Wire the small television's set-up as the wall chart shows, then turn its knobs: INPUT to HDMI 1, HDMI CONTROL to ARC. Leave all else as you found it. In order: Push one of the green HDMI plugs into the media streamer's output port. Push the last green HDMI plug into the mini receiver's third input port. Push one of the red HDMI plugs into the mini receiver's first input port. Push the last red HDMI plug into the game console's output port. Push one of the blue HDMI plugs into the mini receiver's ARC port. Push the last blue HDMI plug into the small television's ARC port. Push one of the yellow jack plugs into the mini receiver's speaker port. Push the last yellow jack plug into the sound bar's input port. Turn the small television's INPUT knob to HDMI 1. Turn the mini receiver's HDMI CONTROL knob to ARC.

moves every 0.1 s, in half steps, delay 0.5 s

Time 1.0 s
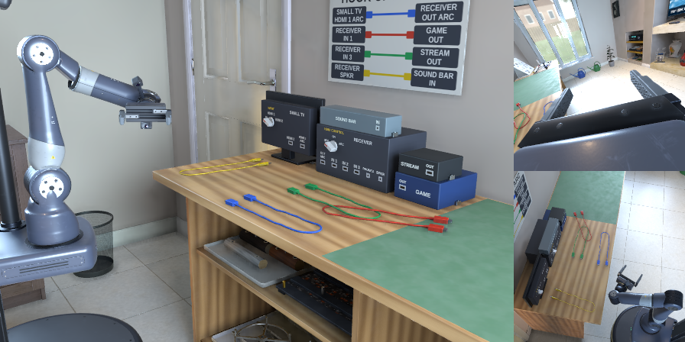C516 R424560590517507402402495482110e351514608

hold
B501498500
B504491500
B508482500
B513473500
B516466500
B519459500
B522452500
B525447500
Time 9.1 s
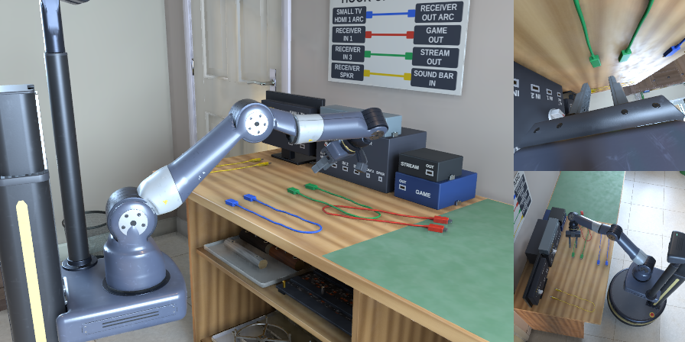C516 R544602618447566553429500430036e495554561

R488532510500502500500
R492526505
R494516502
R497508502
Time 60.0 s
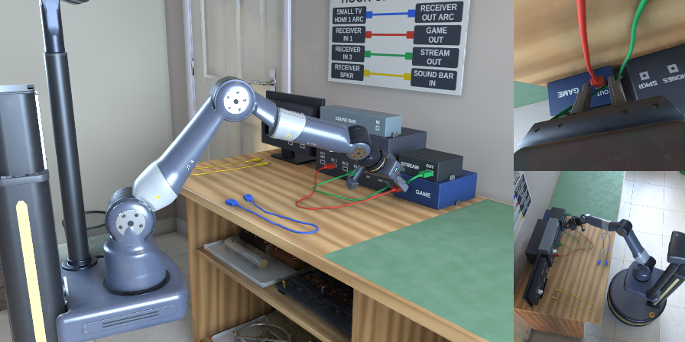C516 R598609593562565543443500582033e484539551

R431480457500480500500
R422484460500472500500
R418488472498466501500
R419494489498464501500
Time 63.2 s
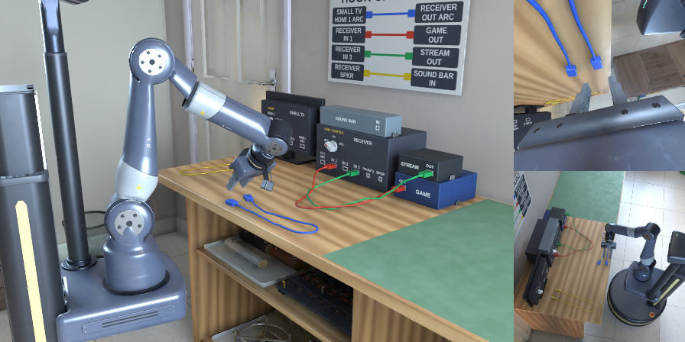C516 R483604586454569556423500437036e441516541

hold
R497508502
R492516505
R488532510500502500500
R484544515
R487542513501502502500
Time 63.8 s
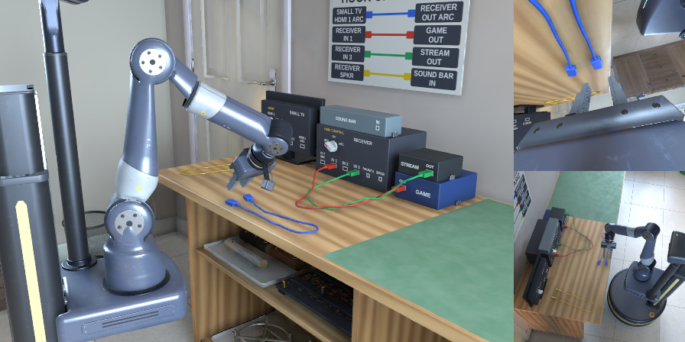C516 R484604586454569556423500436036e441516541

R492534510
R494522506
R497510502
hold
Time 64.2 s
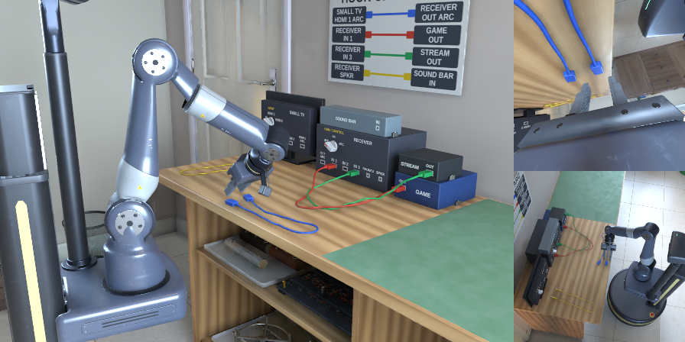C516 R482610588454569556422500437036e443516542

hold
R500500500500500500464
hold
hold
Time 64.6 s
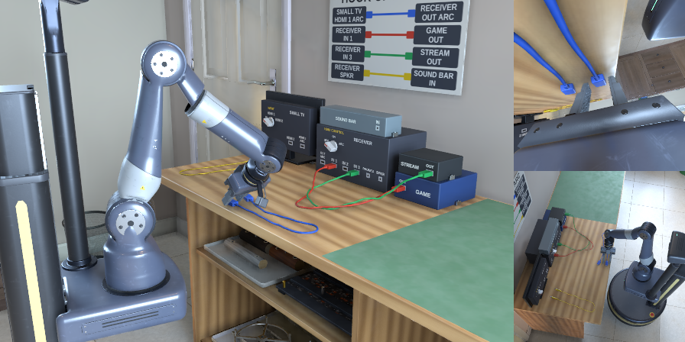C516 R480616590454568557422500437036e447517543

hold
hold
hold
hold
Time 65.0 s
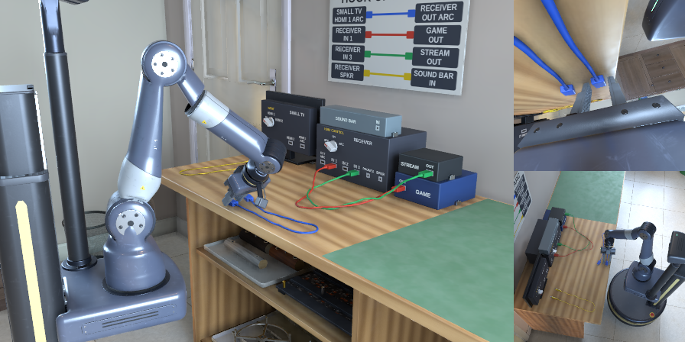C516 R480617590454568557422500437029e447518543

hold
R500496500
R502490499
R504476502500504500500
R507458507500510500500
R513442516500518500500
R520432527500526500500
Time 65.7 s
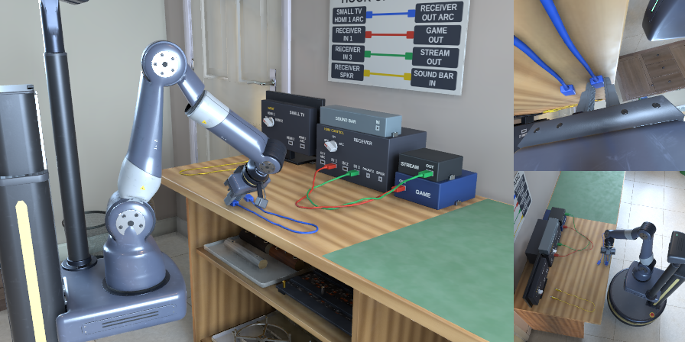C516 R480616590454568557422500437020e447518543

R531422540500534500500
R538422547500536500500
R540426550502538499500
R541436552502540499500
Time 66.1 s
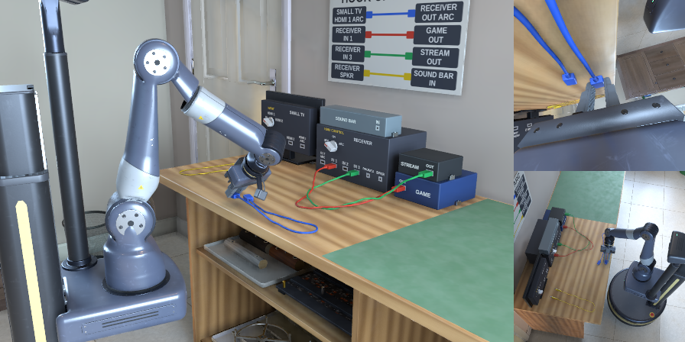C516 R481610591457569559419500442020e443516542

R541458552500538500500
R541478552500538500500
R540494550503538501500
R539502549503540501500
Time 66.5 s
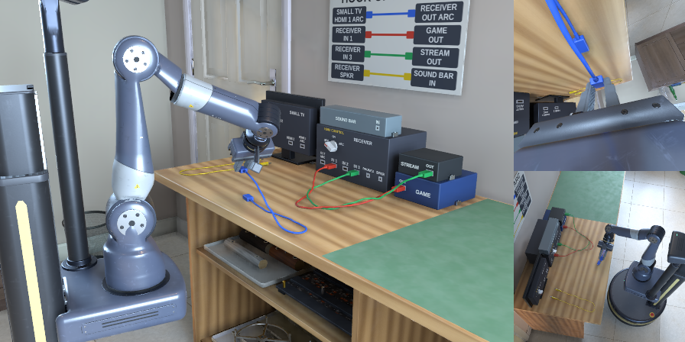C516 R489593601474569567407499464020e432515540

R539506549500540500500
R539506549500538500500
R539506546502538499500
R539506546500540500500
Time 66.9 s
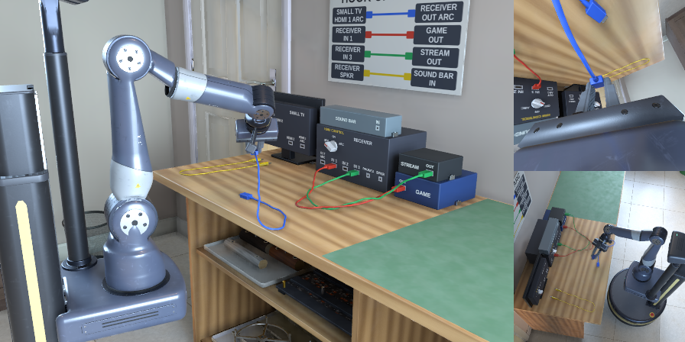C516 R497585612494569572400500493020e428514540

R539506546499538498500
R541508548499540498500
R542508547500540500500
R545510547502538499500
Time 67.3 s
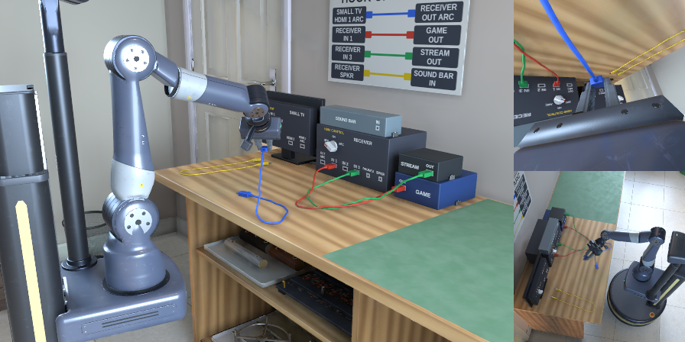C516 R506586624516569571403499522020e429514541

R556522549502540499500
R565532548501538502500
R573540550501536502500
R577544548502534499500
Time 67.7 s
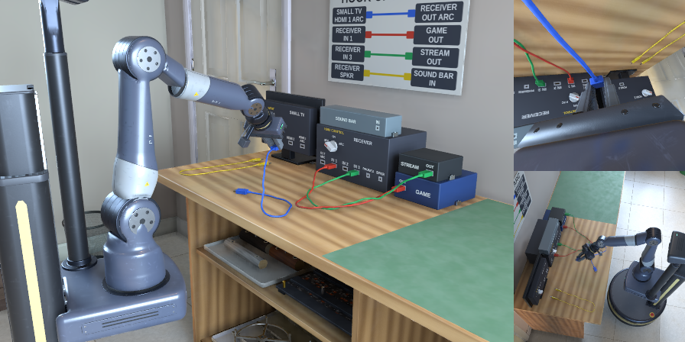C516 R515588634536569563413500550020e433515546

R570548545502526499500
R559546536502514499500
R545542525500506500500
R533534517
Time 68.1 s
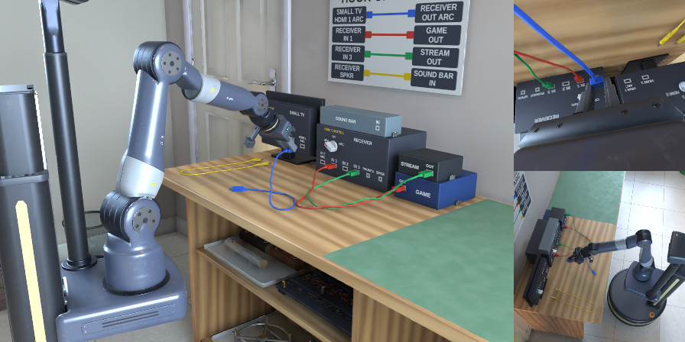C516 R528594646552569551431499572020e442518558

R518522510
R507508503
R501500497
hold
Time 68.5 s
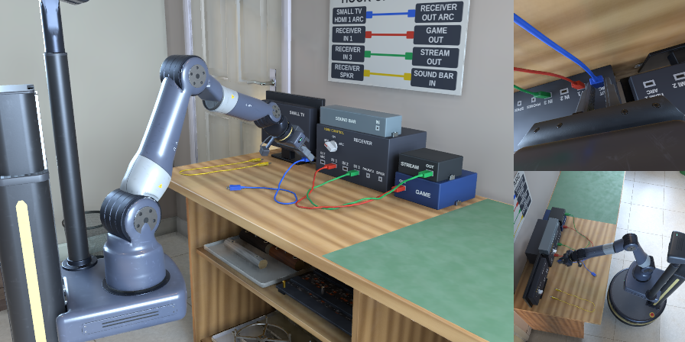C516 R542604656559569542443499582020e454527573

hold
hold
hold
hold
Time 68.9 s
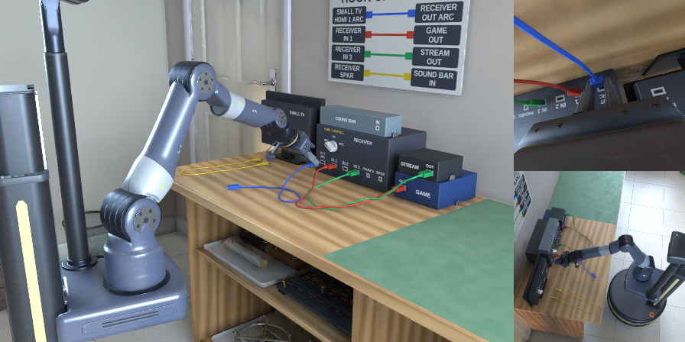C516 R545609658559569542443499582020e459531577

hold
hold
hold
hold
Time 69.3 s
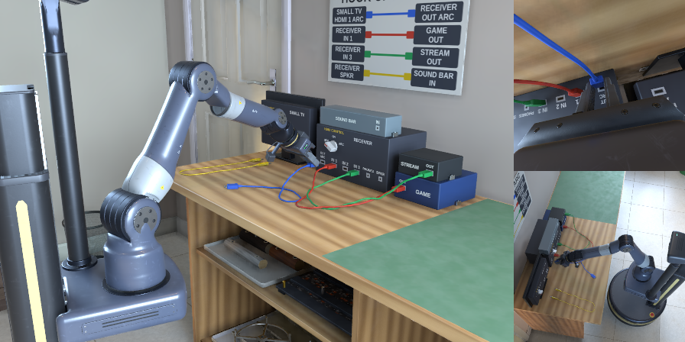C516 R545609658559569542443499582020e459531577

hold
hold
hold
R503498501
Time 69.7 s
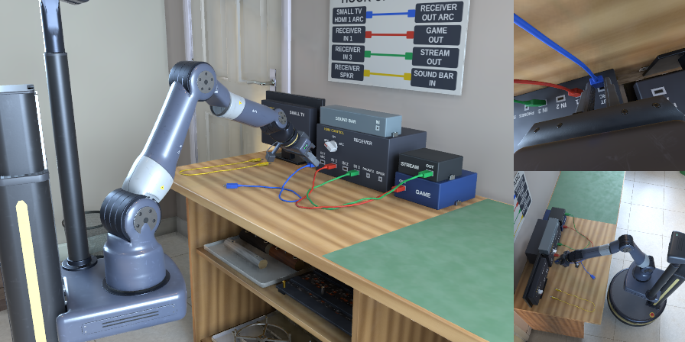C516 R545609658559569542443499582020e459531577

R507496503
R510496505501500497500
R512496507
R512496507
R512496507
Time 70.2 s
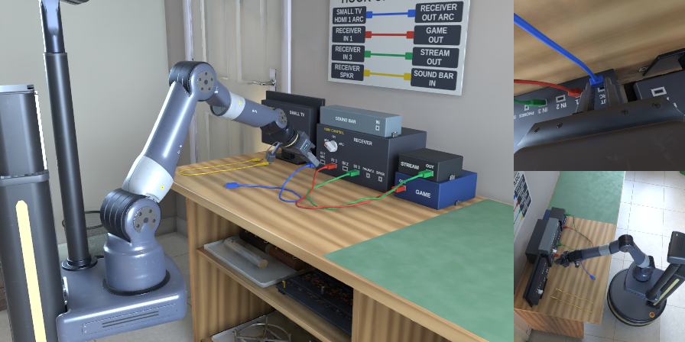C516 R545609658559569542443499582020e459531577

R512498507
R514500507
R519500511
R524502515
